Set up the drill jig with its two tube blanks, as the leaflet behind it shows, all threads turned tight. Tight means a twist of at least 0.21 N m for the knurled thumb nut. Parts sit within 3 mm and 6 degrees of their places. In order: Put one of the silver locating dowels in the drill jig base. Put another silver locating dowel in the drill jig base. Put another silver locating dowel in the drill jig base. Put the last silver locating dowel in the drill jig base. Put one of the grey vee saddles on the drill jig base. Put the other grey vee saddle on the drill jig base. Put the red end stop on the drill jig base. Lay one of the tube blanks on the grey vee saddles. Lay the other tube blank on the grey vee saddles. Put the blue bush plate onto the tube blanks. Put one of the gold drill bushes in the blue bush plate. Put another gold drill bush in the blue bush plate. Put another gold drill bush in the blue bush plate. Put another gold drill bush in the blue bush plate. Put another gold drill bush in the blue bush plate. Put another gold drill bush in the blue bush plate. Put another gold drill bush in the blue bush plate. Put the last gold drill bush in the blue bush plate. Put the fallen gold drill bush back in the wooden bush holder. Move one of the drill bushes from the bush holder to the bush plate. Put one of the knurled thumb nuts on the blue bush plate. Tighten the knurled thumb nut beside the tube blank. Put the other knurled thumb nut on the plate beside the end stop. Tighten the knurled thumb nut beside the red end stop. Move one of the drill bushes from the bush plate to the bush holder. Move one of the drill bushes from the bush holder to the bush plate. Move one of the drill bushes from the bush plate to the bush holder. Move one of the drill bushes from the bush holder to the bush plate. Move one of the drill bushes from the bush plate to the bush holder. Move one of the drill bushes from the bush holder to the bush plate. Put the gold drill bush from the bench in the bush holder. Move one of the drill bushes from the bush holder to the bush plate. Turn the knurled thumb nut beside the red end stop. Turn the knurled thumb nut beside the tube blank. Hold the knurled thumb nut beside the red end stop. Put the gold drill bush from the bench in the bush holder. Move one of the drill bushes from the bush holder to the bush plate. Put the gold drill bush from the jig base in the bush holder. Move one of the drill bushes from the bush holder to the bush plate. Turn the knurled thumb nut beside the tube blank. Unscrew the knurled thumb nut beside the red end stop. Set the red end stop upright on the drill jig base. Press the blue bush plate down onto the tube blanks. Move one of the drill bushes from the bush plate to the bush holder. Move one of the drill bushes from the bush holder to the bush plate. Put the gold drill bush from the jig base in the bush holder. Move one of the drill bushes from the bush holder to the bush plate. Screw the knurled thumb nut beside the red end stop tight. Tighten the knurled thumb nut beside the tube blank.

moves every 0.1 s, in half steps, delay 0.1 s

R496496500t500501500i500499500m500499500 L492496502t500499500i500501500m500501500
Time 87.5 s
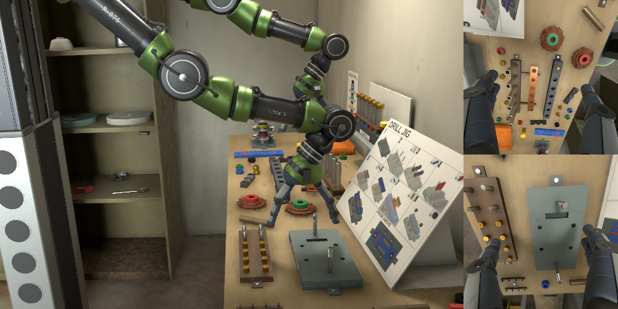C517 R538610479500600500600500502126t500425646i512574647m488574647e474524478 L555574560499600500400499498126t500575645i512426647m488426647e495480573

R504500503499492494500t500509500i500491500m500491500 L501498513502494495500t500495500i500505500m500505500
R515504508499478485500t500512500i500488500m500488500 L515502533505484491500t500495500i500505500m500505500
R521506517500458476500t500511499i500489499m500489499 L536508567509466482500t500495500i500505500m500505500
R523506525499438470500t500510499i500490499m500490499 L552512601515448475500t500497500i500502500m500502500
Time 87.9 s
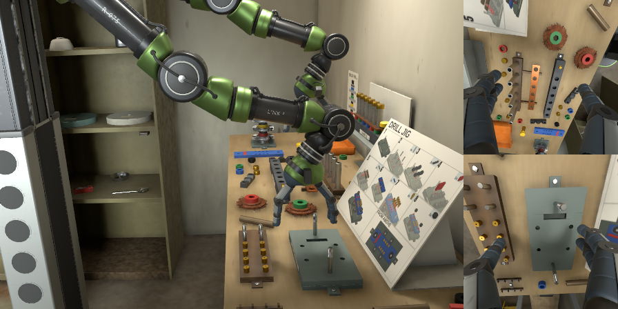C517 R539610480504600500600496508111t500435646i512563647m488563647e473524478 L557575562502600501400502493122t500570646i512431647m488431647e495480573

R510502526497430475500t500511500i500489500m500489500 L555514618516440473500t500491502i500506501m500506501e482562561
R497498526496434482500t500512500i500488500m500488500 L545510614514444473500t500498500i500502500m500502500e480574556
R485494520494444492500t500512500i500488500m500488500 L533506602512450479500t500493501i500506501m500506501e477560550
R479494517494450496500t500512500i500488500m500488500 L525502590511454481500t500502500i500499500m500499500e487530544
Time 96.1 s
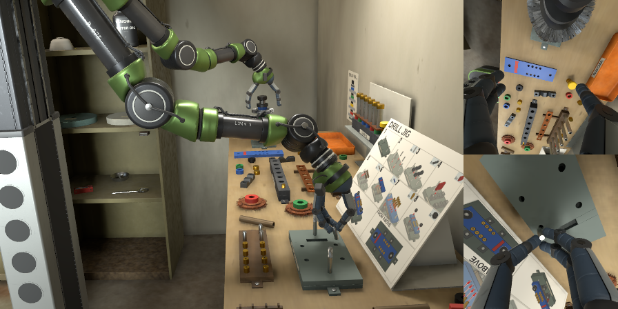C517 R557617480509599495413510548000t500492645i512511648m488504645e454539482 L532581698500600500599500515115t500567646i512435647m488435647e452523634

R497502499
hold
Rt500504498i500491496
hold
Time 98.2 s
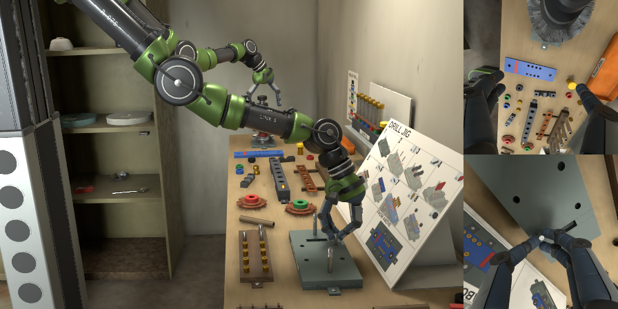C517 R558621479488599503413488547000t500491645i512510647m488504645e470527481 L532581698500600500599500515115t500567646i512435647m488435647e452523634

hold
hold
hold
R499504498
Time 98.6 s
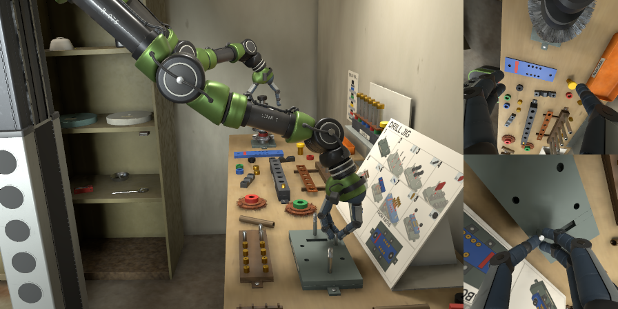C517 R558620479487599504413486547000t500491645i512510647m488504645e472526481 L532581698500600500599500515115t500567646i512435647m488435647e452523634

R498512496
R496512497
hold
hold
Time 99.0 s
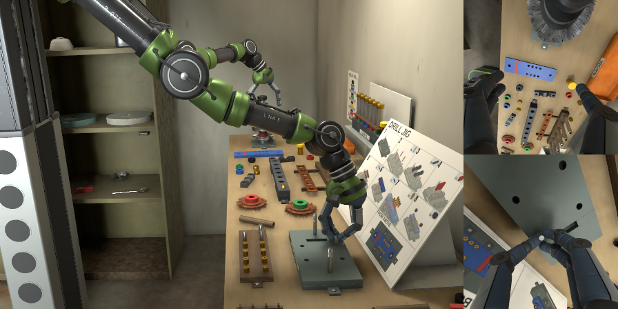C517 R558622479486599504413486547000t500491645i512510647m488504645e474524481 L532581698500600500599500515115t500567646i512435647m488435647e452523634

hold
hold
hold
hold
Rt500504499i500493498
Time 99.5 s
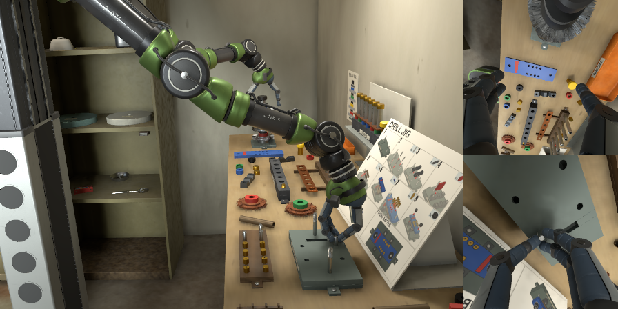C517 R558622479487599504413486547000t500491645i512510647m488504645e474523481 L532581698500600500599500515115t500567646i512435647m488435647e452523634

Rt500501500i500498499
Rt500499500i500501500m500501500
Rt500498500i500502500m500503500
Rt500496500i500503500m500504500
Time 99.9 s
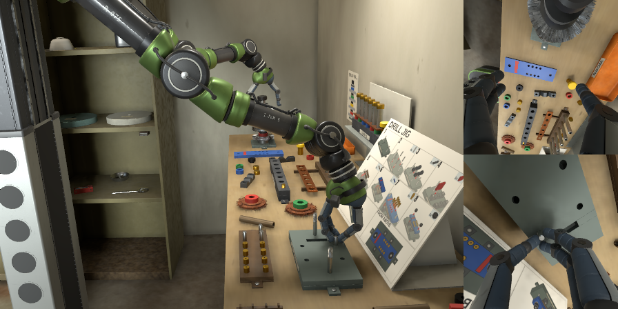C517 R558622479487599504413486547001t500490645i512512647m488504645e474523481 L532581698500600500599500515115t500567646i512435647m488435647e452523634

Rt500496500i500504500m500505501
Rt500492500i500506500m500510501
Rt500494500i500504499m500509501
Rm500507501
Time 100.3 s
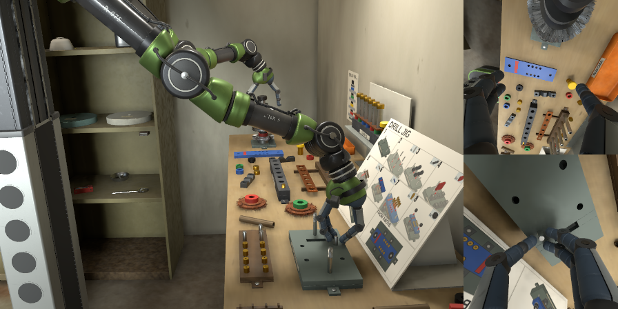C517 R558623479487599504413486547013t500484645i512517647m488512646e474523481 L532581698500600500599500515115t500567646i512435647m488435647e452523634

hold
Rm500502500
hold
R496494497m500501500
R495478498
R489460501
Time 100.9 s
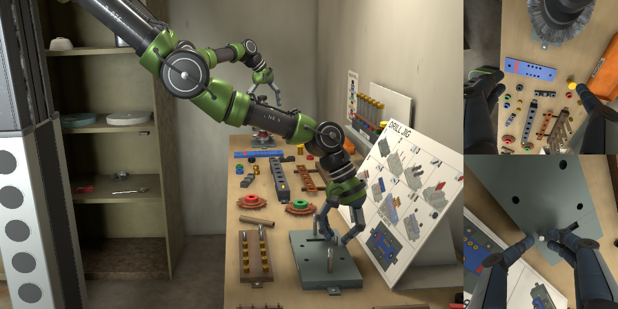C517 R558623479487599504413486547019t500481645i512518646m488517646e474523481 L532581698500600500599500515115t500567646i512435647m488435647e452523634

R463452506501500497500
R432452515500500496500
R398462522
R371470527499500494500
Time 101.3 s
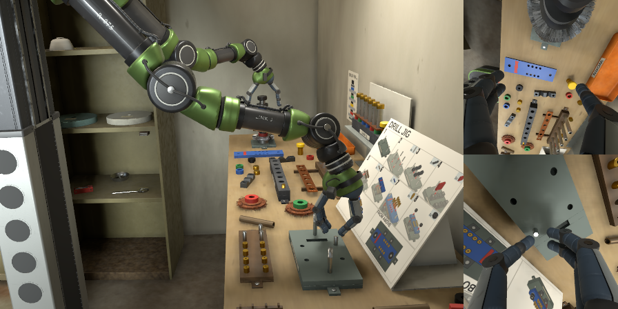C517 R555617480488599504413487547019t500481645i512518646m488518646e464532480 L532581698500600500599500515115t500567646i512435647m488435647e452523634

R358482532
R350490533499500494500
R350500533
R352506532499500494500
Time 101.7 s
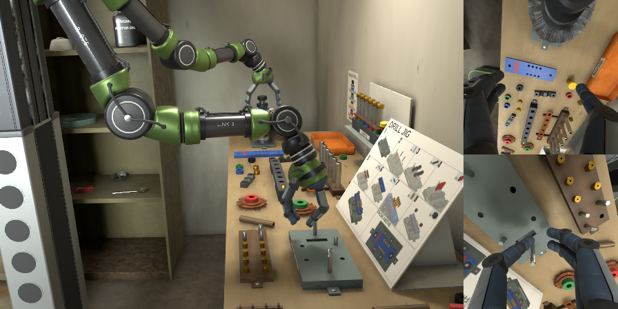C517 R535613485491600503412491547019t500481645i512518646m488518646e440545481 L532581698500600500599500515115t500567646i512435647m488435647e452523634

R358514532
R370520528500500496500
R394532523500500496500
R422542517
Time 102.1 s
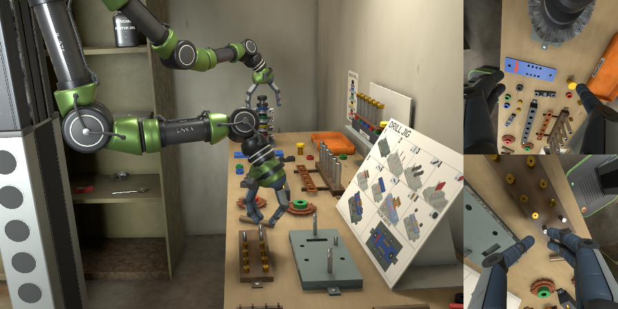C517 R514615491494600503412494547019t500481645i512518646m488518646e417550479 L532581698500600500599500515115t500567646i512435647m488435647e452523634

R451546510
R476546505
R491532500
R496520500
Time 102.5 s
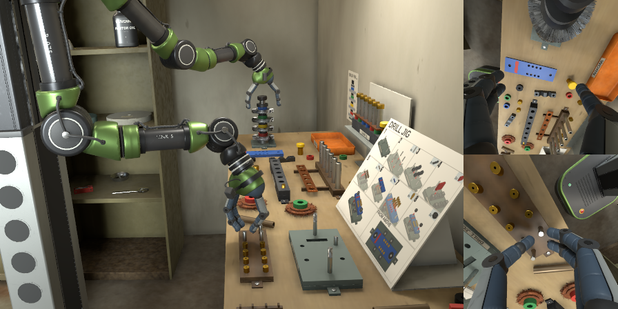C517 R504621493496600502412495547019t500481645i512518646m488518646e409551477 L532581698500600500599500515115t500567646i512435647m488435647e453522634

hold
hold
hold
hold
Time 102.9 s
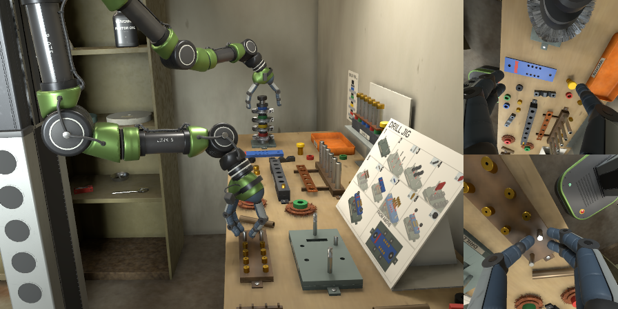C517 R504624493495600503412495547019t500481645i512518646m488518646e409551477 L532581698500600500599500515115t500567646i512435647m488435647e453523634

Rt500503500i500497500m500497500
Rt500505500i500496500m500496500
Ri500496500m500495500
Rt500505500i500496500m500495500
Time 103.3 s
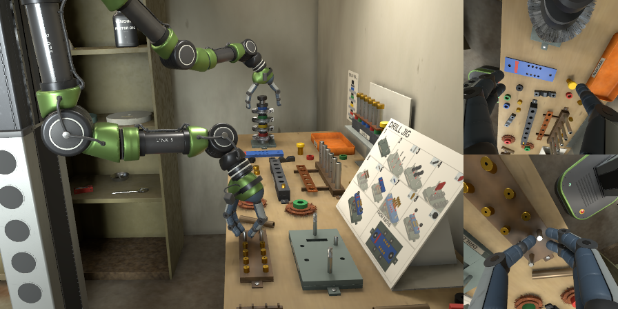C517 R504624493495600503412495547013t500485645i512515646m488515646e409551477 L532581698500600500599500515115t500567646i512435647m488435647e453523634

Rt500505500i500496500m500495500
Rt500505500i500496500m500495500
Rt500505500i500496500m500495500
Rt500499500i500501500m500495500
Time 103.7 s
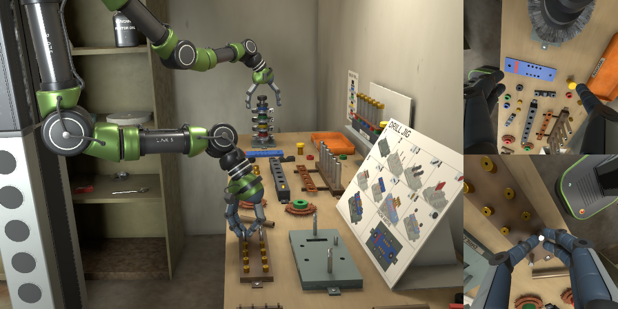C517 R504624493495600503412495547004t500490646i512512647m488509647e409551477 L532581698500600500599500515115t500567646i512435647m488435647e453523634

Rt500501499i500499499m500500499
Rt500505498i500496499m500499499
R499498498t500508497i500494498m500497498
R498482496i500494498
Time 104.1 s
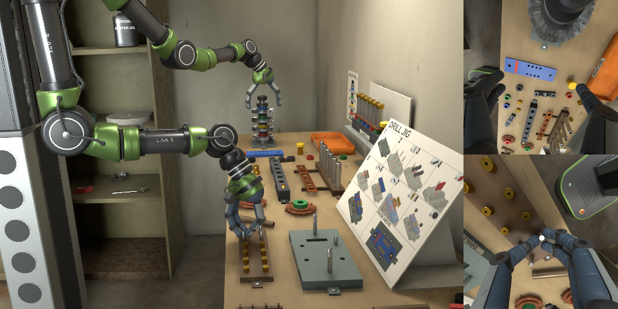C517 R504624493495600503412495547001t500491645i512512647m488507646e409551477 L532581698500600500599500515115t500567646i512435647m488435647e453523634

R504462494t500505498i500493497
R526448481498502496500
R555446467497502495500t500502499i500494498m500501500
R585454451497500493500t500501500i500495499m500502501
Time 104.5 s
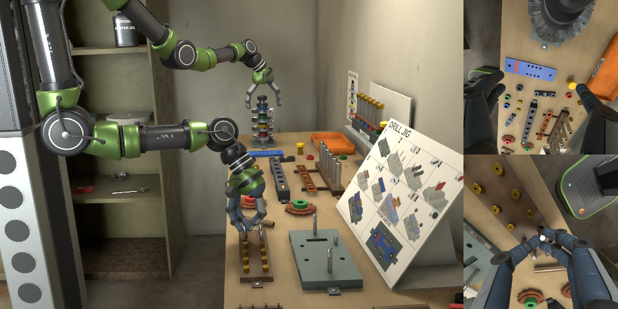C517 R506619492496600502412496548000t500492645i512512647m488504645e409551477 L532581698500600500599500515115t500567646i512435647m488435647e453523634

R609462440496500491500
R619474433494500492500
R624482430494500492500i500496498
R625490428494500492500
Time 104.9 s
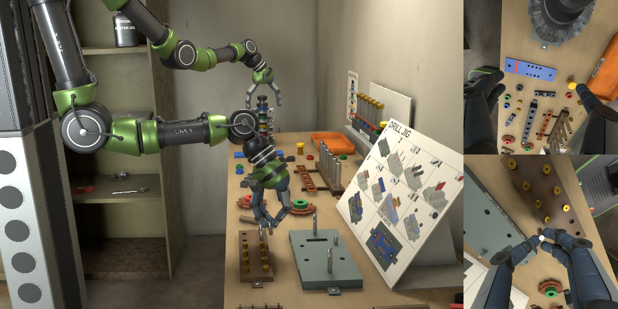C517 R522613483500600500412500548001t500491646i512511647m488506646e419550478 L532581698500600500599500515115t500567646i512435647m488435647e453523634

R625494428495500489500t500504498
R622500429495500489500i500495498m500499500
R618504431495500489500t500505498
R604512440496500491500i500494498m500498499
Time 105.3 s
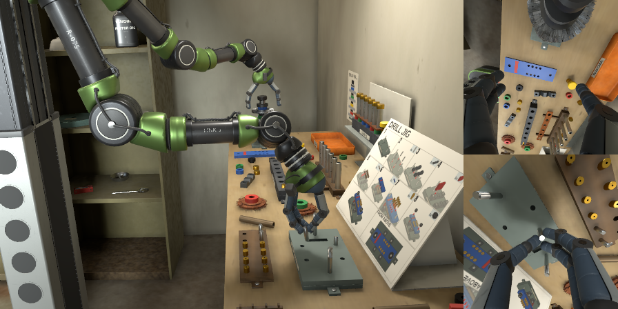C517 R541613473504600497412505548000t500492645i512512647m488506646e435547478 L532581698500600500599500515115t500567646i512435647m488435647e452523634

R589518449496500491500t500505498i500493498
R563524464
R539526475
R518522487i500493497m500499500
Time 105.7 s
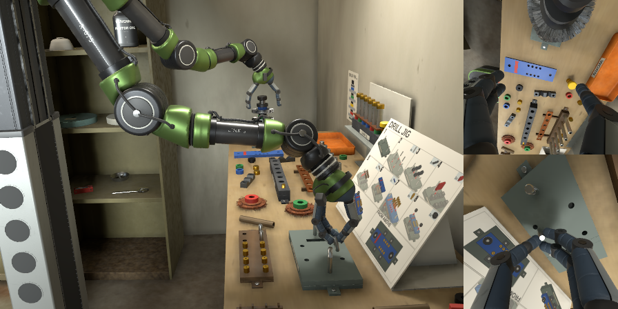C517 R555616465508600495413509548000t500492645i512512647m488504645e450541476 L532581698500600500599500515115t500567646i512435647m488435647e452523634

R506512493t500504498
Rt500502499i500495498m500501501
Rm500502501
hold
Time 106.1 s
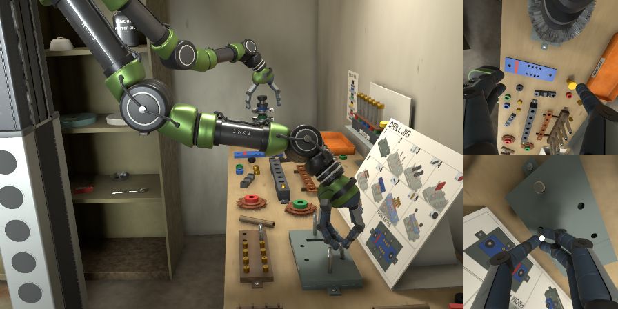C517 R557618464509599495413510548000t500491645i512511647m488504645e453539476 L532581698500600500599500515115t500567646i512435647m488435647e452523634

hold
R500500500503500505500
R502502499504500514500
R504506498504500514500
R501510497
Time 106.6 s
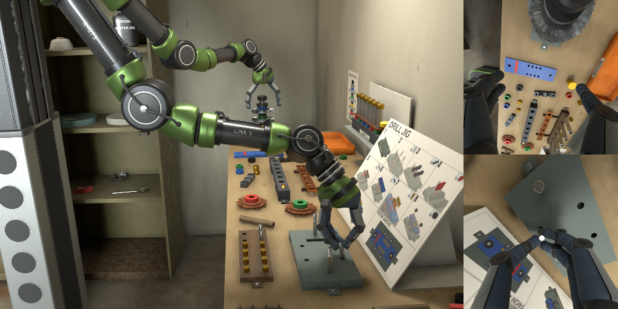C517 R557618464507600496412508548000t500491645i512511647m488506646e455538476 L532581698500600500599500515115t500567646i512435647m488435647e452523634

R497510499
R496506500502500504500
R499502498507500510500
R503502496510500517500
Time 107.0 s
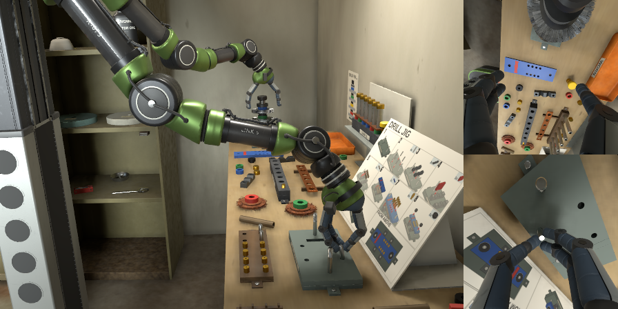C517 R557620464502600497412503548000t500491645i512511647m488506646e458536476 L532581698500600500599500515115t500567646i512435647m488435647e452523634

R507502492513500523500
R507502492513500523500
hold
hold
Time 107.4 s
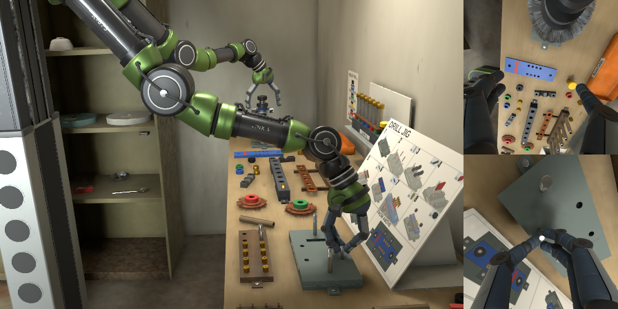C517 R558621464492600503412492548000t500491645i512511647m488506646e467530474 L532581698500600500599500515115t500567646i512435647m488435647e452523634

hold
hold
R496496497
hold
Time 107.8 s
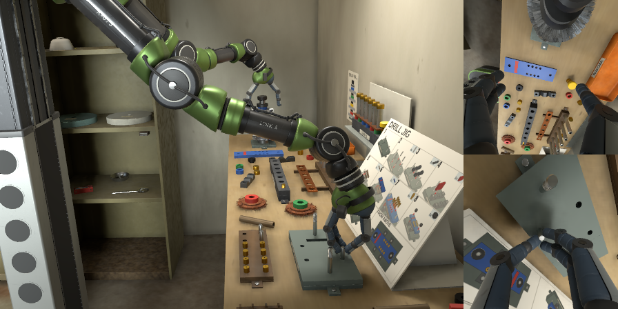C517 R558621464489599505413488547000t500491645i512511647m488506646e470527473 L532581698500600500599500515115t500567646i512435647m488435647e452523634

hold
R498506496
R496512497
hold
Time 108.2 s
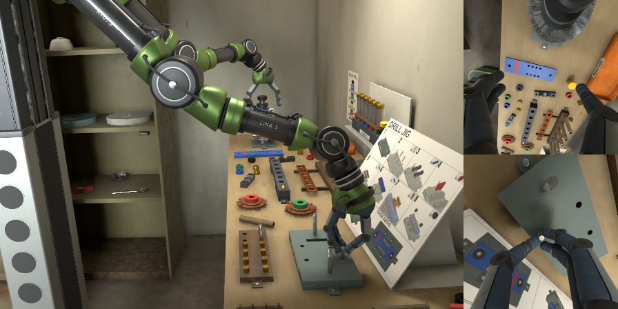C517 R558621464489599505413488547000t500491645i512511647m488506646e470527473 L532581698500600500599500515115t500567646i512435647m488435647e452523634

R497506499
R497500499
hold
hold
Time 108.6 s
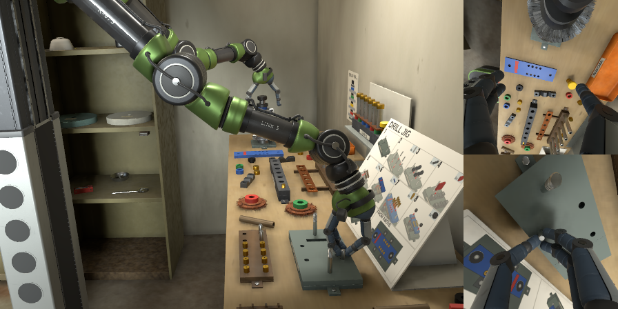C517 R559623463489599505413488547000t500491645i512511647m488506646e472525473 L532581698500600500599500515115t500567646i512435647m488435647e452523634

hold
Rt500502500i500496499
Rt500501500i500499500
Rt500499500i500501500m500501500
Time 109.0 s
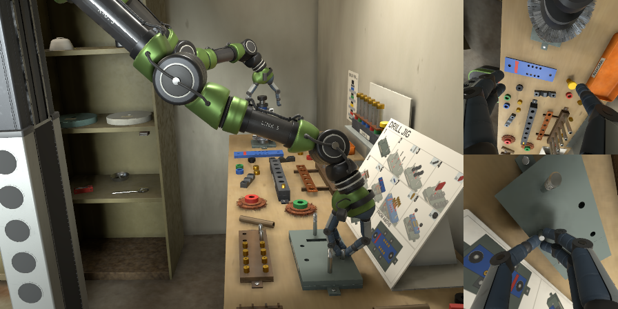C517 R558623464489599505413488547000t500491645i512511647m488506646e472525473 L532581698500600500599500515115t500567646i512435647m488435647e452523634

Rt500498500i500502500m500503500
Rt500496500i500503500m500504500
Rt500495500i500504500m500505500
Rt500492500i500506500m500509501
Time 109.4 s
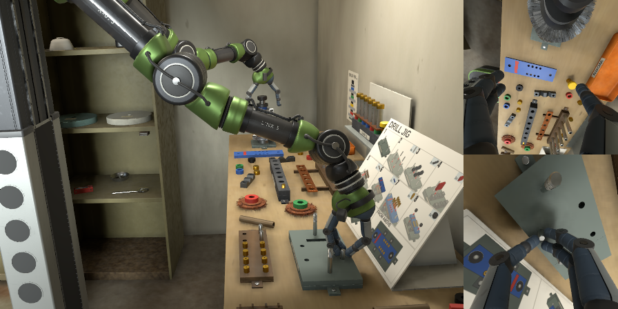C517 R558623464489599505413488547005t500489646i512514647m488508646e472525473 L532581698500600500599500515115t500567646i512435647m488435647e452523634

Ri500503500m500508501
hold
Rm500503500
hold
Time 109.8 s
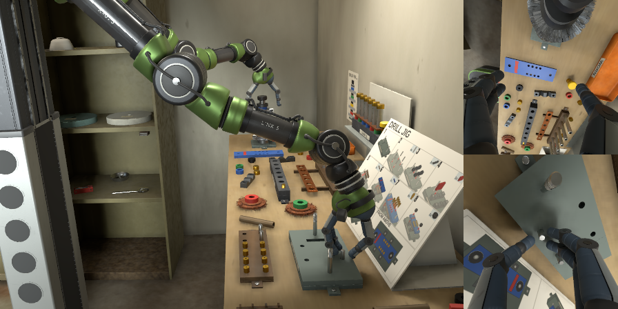C517 R558623464489599505413488547018t500482646i512518647m488516647e472525473 L532581698500600500599500515115t500567646i512435647m488435647e452523634

hold
R495494498
R496478500
R491462504
R469450523
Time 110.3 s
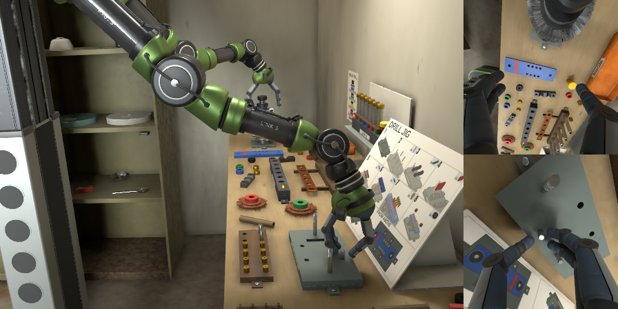C517 R558622464489599505413488547020t500481646i512518647m488518647e471526473 L532581698500600500599500515115t500567646i512435647m488435647e452523634

R440452546499500498500
R412462570498500496500
R394472585497500495500
R383482595
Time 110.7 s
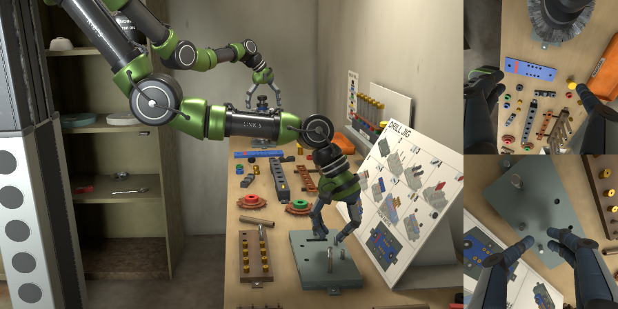C517 R550615471490599504413489547020t500481646i512518647m488518647e458536476 L532581698500600500599500515115t500567646i512435647m488435647e452523634

R381492598500500496500
R381500598500500496500
R382506597500500496500
R387514593500500496500
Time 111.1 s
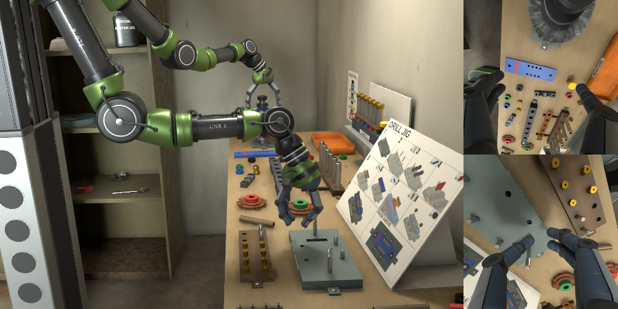C517 R533613486493600503412492547020t500481646i512518647m488518647e438546480 L532581698500600500599500515115t500567646i512435647m488435647e452523634

R397520586500500496500
R415532569
R437540550499500498500
R463546529
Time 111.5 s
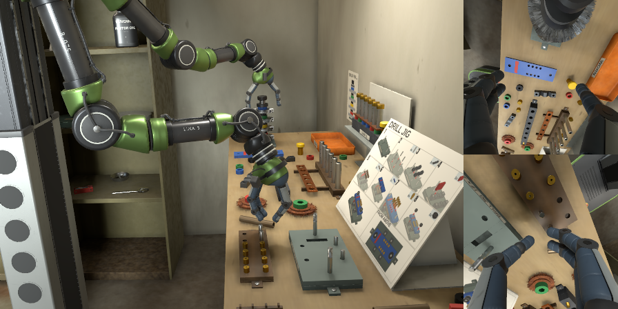C517 R518617499496600503412495547020t500481646i512518647m488518647e423549481 L532581698500600500599500515115t500567646i512435647m488435647e452523634

R480544514
R493532503
hold
hold
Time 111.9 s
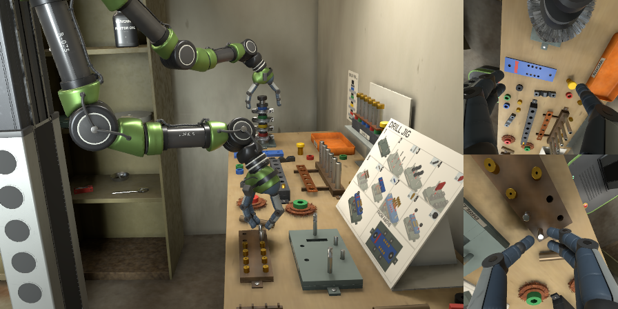C517 R515623502496600502412495548020t500481646i512518647m488518647e421550481 L532581698500600500599500515115t500567646i512435647m488435647e453523634

hold
hold
hold
Rt500505500i500495500m500496500
Ri500494500m500495500
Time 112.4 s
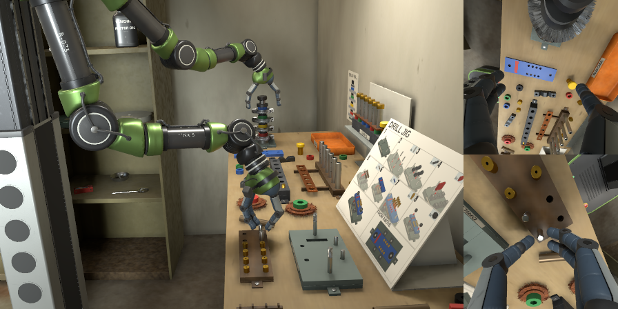C517 R515624502496600502412495547020t500481646i512518647m488518647e421550481 L532581698500600500599500515115t500567646i512435647m488435647e452523634

Rt500505500i500494500m500495500
Rt500505500i500494499m500495500
Rt500505500i500494499m500495500
Rt500505500i500494500m500495500
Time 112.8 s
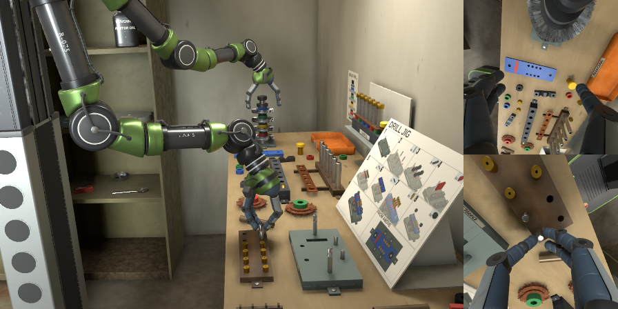C517 R515624502496600502412495547008t500487646i512511647m488512647e421550481 L532581698500600500599500515115t500567646i512435647m488435647e452523634

Rt500500499i500499500m500495500
Rt500500499i500500499m500495500
Rt500505498i500496498m500499499
Rt500509497i500493497m500498498
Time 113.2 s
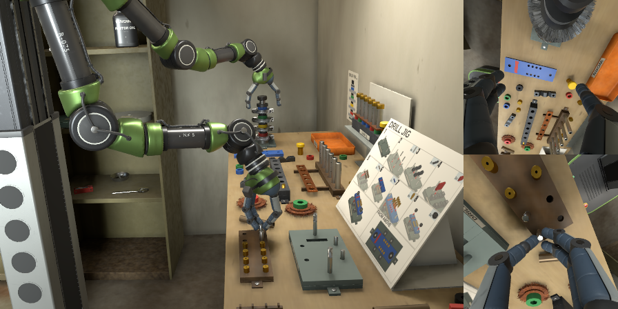C517 R515624502496600502412495547003t500488646i512510647m488506647e421550481 L532581698500600500599500515115t500567646i512435647m488435647e452523634

R499496498m500498498
R499480498t500506498i500492497
R502460495499500498500i500491497
R517444479497500495500
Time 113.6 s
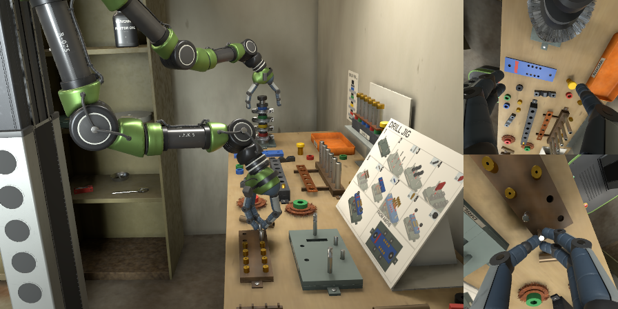C517 R515623502496600502412495547000t500491645i512511647m488504645e421550481 L532581698500600500599500515115t500567646i512435647m488435647e452523634

R537438461496500491500
R560448439494500487500
R576462422493502486500
R582480417493500486500
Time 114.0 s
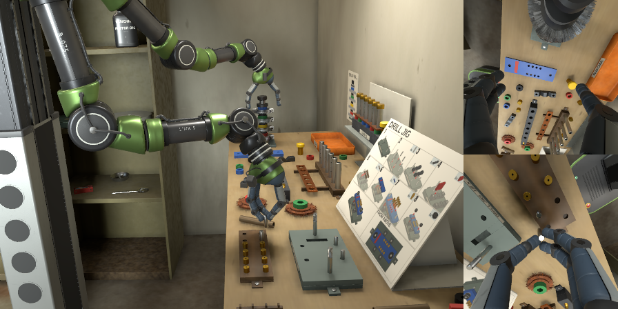C517 R519615498499600501412499548000t500491645i512510647m488504645e422550481 L532581698500600500599500515115t500567646i512435647m488435647e452523634

R581496418494500487500
R570510427492500488500
R554522441493500490500
R536528459
